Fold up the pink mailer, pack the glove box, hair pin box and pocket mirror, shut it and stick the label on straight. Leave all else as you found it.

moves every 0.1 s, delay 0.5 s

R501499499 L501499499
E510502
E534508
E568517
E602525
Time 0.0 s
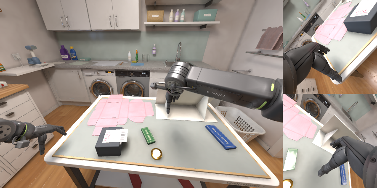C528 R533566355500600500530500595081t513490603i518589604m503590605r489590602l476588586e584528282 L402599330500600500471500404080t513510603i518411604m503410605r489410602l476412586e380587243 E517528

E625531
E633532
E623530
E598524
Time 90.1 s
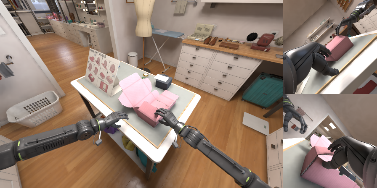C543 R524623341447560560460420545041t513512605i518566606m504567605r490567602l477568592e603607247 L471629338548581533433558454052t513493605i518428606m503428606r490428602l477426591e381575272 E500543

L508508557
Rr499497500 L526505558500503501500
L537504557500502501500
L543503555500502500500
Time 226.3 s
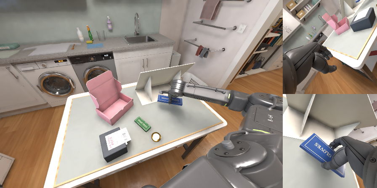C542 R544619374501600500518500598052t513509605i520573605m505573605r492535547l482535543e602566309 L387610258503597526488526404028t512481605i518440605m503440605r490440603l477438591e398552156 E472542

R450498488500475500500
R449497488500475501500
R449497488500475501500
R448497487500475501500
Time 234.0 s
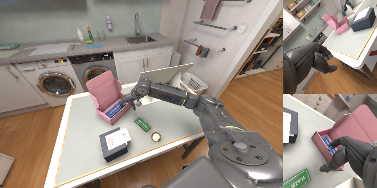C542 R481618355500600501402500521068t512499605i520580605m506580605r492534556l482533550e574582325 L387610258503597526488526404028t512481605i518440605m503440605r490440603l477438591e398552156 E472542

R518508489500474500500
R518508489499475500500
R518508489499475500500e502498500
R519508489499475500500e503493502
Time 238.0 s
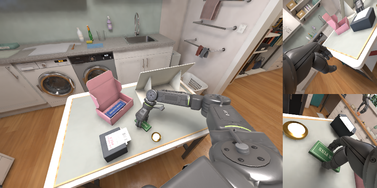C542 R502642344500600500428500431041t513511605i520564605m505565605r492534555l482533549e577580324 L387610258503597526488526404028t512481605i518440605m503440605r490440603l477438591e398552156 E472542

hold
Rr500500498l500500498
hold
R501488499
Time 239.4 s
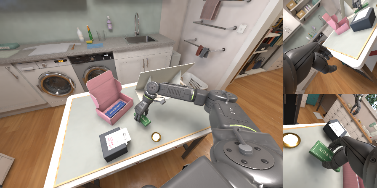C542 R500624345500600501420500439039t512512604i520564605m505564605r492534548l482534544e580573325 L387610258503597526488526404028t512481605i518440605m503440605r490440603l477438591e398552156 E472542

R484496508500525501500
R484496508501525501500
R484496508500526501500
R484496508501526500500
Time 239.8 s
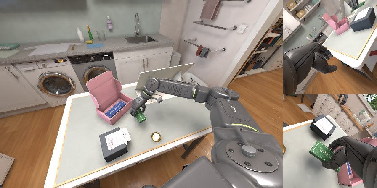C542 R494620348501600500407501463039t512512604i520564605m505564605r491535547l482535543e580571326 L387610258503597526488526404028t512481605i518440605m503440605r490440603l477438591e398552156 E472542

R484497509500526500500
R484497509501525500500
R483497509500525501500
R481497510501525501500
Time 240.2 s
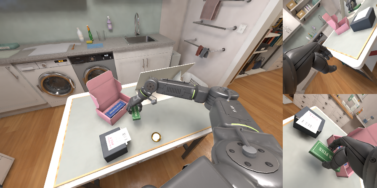C542 R489619351500600500400500490039t512512604i520564605m505564605r491535547l482535543e579571326 L387610258503597526488526404028t512481605i518440605m503440605r490440603l477438591e398552156 E472542

R479497512501526501500
R475497515501525500500
R469498519501525500500e465505511
R461501525500521500500e455506512
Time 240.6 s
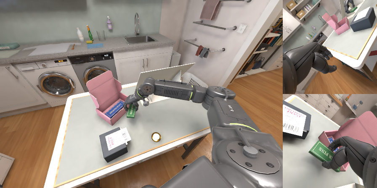C542 R484618354500600500402501518039t512512604i520564605m505564605r491535547l482535543e576572328 L387610258503597526488526404028t512481605i518440605m503440605r490440603l477438591e398552156 E472542

R453506531500515500500e445506512
R457507529
R471505520
hold
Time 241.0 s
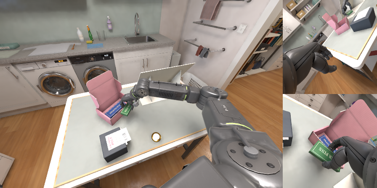C542 R477617358500600500411500545039t512512604i520564605m505564605r491535547l482535543e569574330 L387610258503597526488526404028t512481605i518440605m503440605r490440603l477438591e398552156 E472542

hold
hold
R501500499501500501500
R500500499
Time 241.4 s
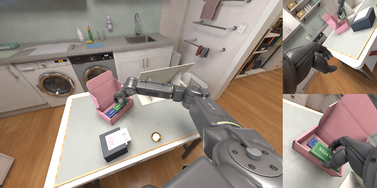C542 R463619367500600499419501558039t512512604i520564605m505564605r491535547l482535543e554575334 L387610258503597526488526404028t512481605i518440605m503440605r490440603l477438591e398552156 E472542

hold
hold
R488509509
R478520517
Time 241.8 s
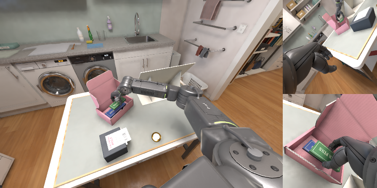C542 R461619369500600500419500559039t512512604i520564605m505564605r491535547l482535543e552576334 L387610258503597526488526404028t512481605i518440605m503440605r490440603l477438591e398552156 E472542

R476537517
R484548512
R493545505
R500534501
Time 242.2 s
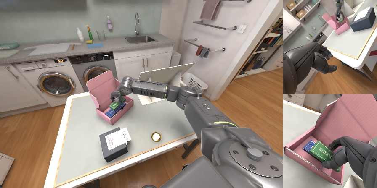C542 R461619369500600500419500559039t512512604i520564605m505564605r491535547l482535543e552576334 L387610258503597526488526404028t512481605i518440605m503440605r490440603l477438591e398552156 E472542

R502519500
hold
R501503499
hold
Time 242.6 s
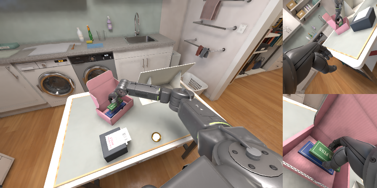C542 R454631374500600499419500559039t512512604i520564605m505564605r491535547l482535543e543581332 L387610258503597526488526404028t512481605i518440605m503440605r490440603l477438591e399552156 E472542

hold
hold
Rt501511499i500494499m500494499r500501500
Rt500501500i500499500m500499500r500500499
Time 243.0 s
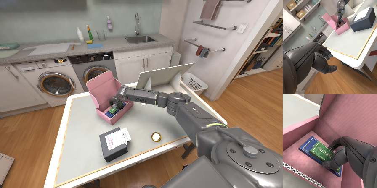C542 R454637374500600500419500559039t512512604i520564605m505564605r491535547l482535543e541583331 L387610258503597526488526404028t512481605i518440605m503440605r490440603l477438591e398552156 E472542

Rt500499500i500501500m500501500r500499500
Rt500499500i500502500m500502500r500499500
Rt500499500i500503500m500502500
Rt500498500i500503500m500503500r500501500
Rt500495500i500506500m500507500r500500503l500499503
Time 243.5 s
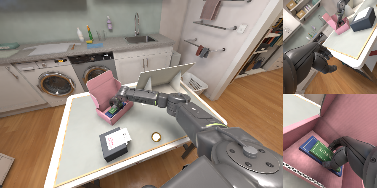C542 R454638374500600500419500559040t512511604i520564605m506564605r491535547l482535543e542583331 L387610258503597526488526404028t512481605i518440605m503440605r490440603l477438591e398552156 E472542

Ri500506500m500506500
Rt501498500r500499506l501498505
Rl500499503
Rr500500502l500500502
Rr500500502l500500501
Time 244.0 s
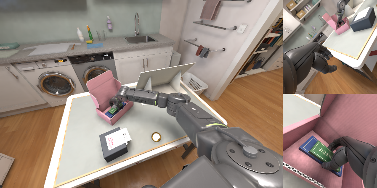C542 R454638374500600500419500559047t512508604i520568605m506568605r491535547l482535543e542583331 L387610258503597526488526404028t512481605i518440605m503440605r490440603l477438591e398552156 E472542

Rl500500501
Rr500500502
Rl501500501
hold
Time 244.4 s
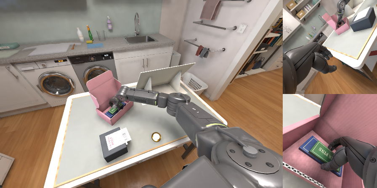C542 R454638374500600500419500559055t513505604i520573605m506573605r492534553l481534548e542583331 L387610258503597526488526404028t512481605i518440605m503440605r490440603l477438591e398552156 E472542

R501496500t500498500i500503500m500503500
R501477500t500492500i500508500m500508500
R503456498t500488500i500509501m500512500l500499501e507479509
R512444492i500508500
R525444483i500505500
R539456473
R549469466499499500500
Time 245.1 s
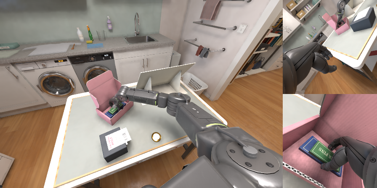C542 R454636374500600500419500559061t513503605i520577605m506576605r492534555l482533549e542583331 L387610258503597526488526404028t512481605i518440605m503440605r490440603l477438591e398552156 E472542

R556483461499497500500
R558494458499494499500
R558503456499491500500
R558509455499488500500
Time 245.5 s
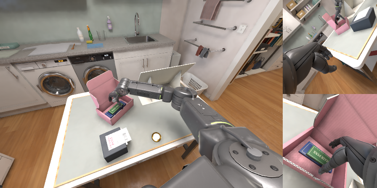C542 R459620370499600501419499559080t513493604i520586605m506585605r492534555l482532550e551576334 L387610258503597526488526404028t512481605i518440605m503440605r490440603l477438591e399552156 E472542

R557514455499486500500
R557516455499484500500
R556517454499484500500
R556518454499484500500
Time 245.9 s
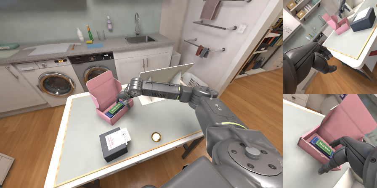C542 R476616358499600501416499555080t513493604i520586605m506585605r492534555l482532550e570574330 L387610258503597526488526404028t512481605i518440605m503440605r490440603l477438591e398552156 E472542

R556518454499484500500
R556518455499484500500
R556517455499484501500
R553516457500485501500
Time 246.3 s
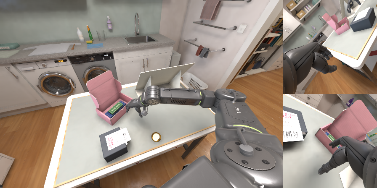C542 R494620344498600501409498541080t513493604i520586605m506585605r492534555l482532550e589570320 L387610258503597526488526404028t512481605i518440605m503440605r490440603l477438591e398552156 E472542

R539511468500489501500
R523506482
hold
R503501498499499499500
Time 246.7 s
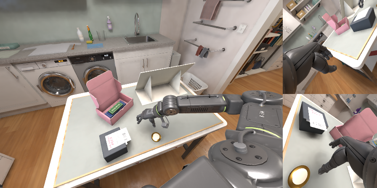C542 R511626330498600501403498525080t513493604i520586605m506585605r492534555l482532550e604561308 L387610258503597526488526404028t512481605i518440605m503440605r490440603l477438591e398552156 E472542

R501501499
hold
hold
hold
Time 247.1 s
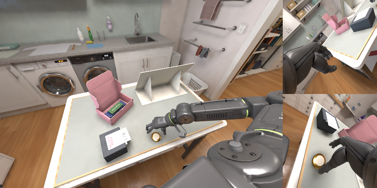C542 R520629322497600501401496515080t513493604i520586605m506585605r492534555l482532550e609554301 L387610258503597526488526404028t512481605i518440605m503440605r490440603l477438591e398552156 E472542

hold
R500500499
hold
hold
hold
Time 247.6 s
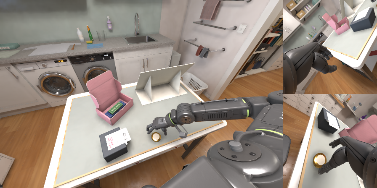C542 R521629322497600501401497515080t513493604i520586605m506585605r492534555l482532550e609554301 L387610258503597526488526404028t512481605i518440605m503440605r490440603l477438591e398552156 E472542

R501511500
R502522502
R502532502
R502534503
R501529501
R501521500
R500512499
hold
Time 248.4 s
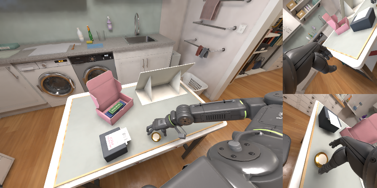C542 R521634322497600500401497515080t513493604i520586605m506585605r492534555l482532550e608557302 L387610258503597526488526404028t512481605i518440605m503440605r490440603l477438591e398552156 E472542

hold
R501501500
hold
hold
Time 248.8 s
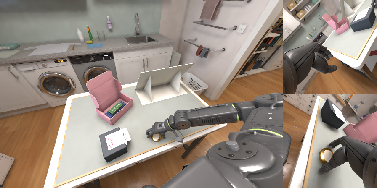C542 R521643322497600500401497515080t513493604i520586605m506585605r492534555l482532550e607561304 L387610258503597526488526404028t512481605i518440605m503440605r490440603l477438591e398552156 E472542

Rm499500500
Rt500506500i500496500m500494500
Rt500512500i500491500m500489500
Rt500513500i500490499m500488500
Rt500514500i500490499m500488500
Rt500514500i500489500m500488500
Rt500514500i500494500m500495500
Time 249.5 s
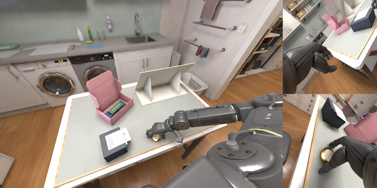C542 R521643323497600501401497515079t513493604i520584606m506585605r492534555l482532550e606561305 L387610258503597526488526404028t512481605i518440605m503440605r490440603l477438591e398552156 E472542

Rt500508500i500495500m500502500
Rt500504500i500499500
Rt501510501i499496500m500496500l500500499
Rt501519499i499493499m499489498r500500498l501500498
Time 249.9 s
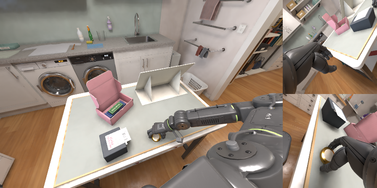C542 R521643323498600501401498515057t512502604i520571605m506572605r492534555l482532550e606561305 L387610258503597526488526404028t512481605i518440605m503440605r490440603l477438591e397552157 E472542

Rt502526498i499490499m499486498
Rt502526497m500492498r500500497l501500498
Ri499491499l501500498
Rt501526497m500492499r500500498
Rr500500498l500500498
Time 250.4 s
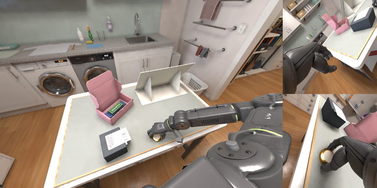C542 R521643323498600501401498515051t512503604i520566605m505568605r492534555l482532549e606561305 L387610258503597526488526404028t512481605i518440605m503440605r490440603l477438591e398552157 E472542

Rt501526497r500500498l500500498
hold
Rm500492498r500500498l500501498
R499498500
R499481500
R498461501t502526497r500501499l500501499
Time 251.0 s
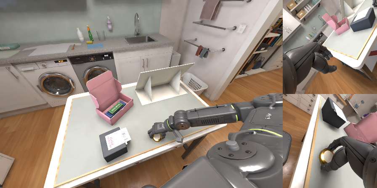C542 R521643323498600500401498515050t512504604i519565605m505567605r492533550l483533545e606561305 L387610258503597526488526404028t512481605i518440605m503440605r490440603l477438591e398552157 E472542

R494446505500502501500
R487443509500504501500i499489498m500490498r500501499
R475454518500507500500
R463467527500510500500
R455480535500513500500e470526535
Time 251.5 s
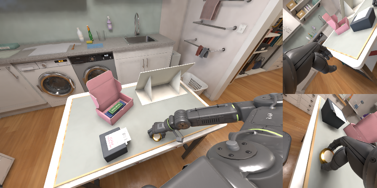C542 R521638323498600501401498515049t512505604i520566605m505568605r492534549l482534544e607559303 L387610258503597526488526404028t512481605i518440605m503440605r490440603l477438591e398552156 E472542

R451487539500515500500t501524497r499501499l500501500
R449491540501516501500
R448493539501516501500
R448493539501516501500
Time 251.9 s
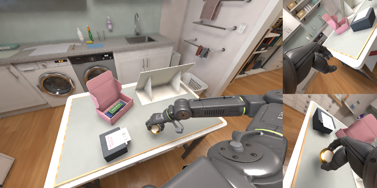C542 R514623328498600501402498521049t512505604i520567605m505568605r492534548l482534543e607557305 L387610258503597526488526404028t512481605i518440605m503440605r490440603l477438591e398552157 E472542

R448493539501515500500
R448494539501515500500
R448495539501514500500
R448498539501512501500e442511523
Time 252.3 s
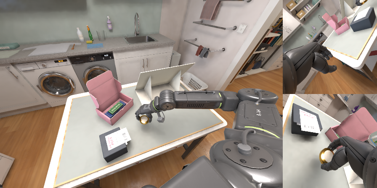C542 R499619340498600500407498537049t512505604i520567605m505568605r491535547l482535543e594566317 L387610258503597526488526404028t512481605i518440605m503440605r490440603l477438591e398552156 E472542

R448501538501509501500
R448505538502506501500
R451507535
R464506525
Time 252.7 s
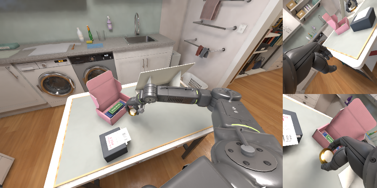C542 R482617353498600500414498551049t512506604i520567605m505568605r491535547l482535543e577573327 L387610258503597526488526404028t512481605i518440605m503440605r490440603l477438591e398552156 E472542

R480504514
R493502505501500500500
hold
hold
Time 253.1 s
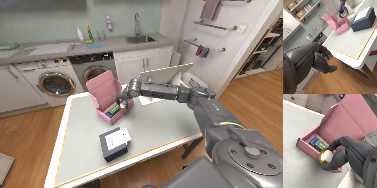C542 R466618365498600501419498558049t512506604i520567605m505568605r491535547l482535543e559576333 L387610258503597526488526404028t512481605i518440605m503440605r490440603l477438591e398552156 E472542

hold
R489507508
R479515516
R477529517
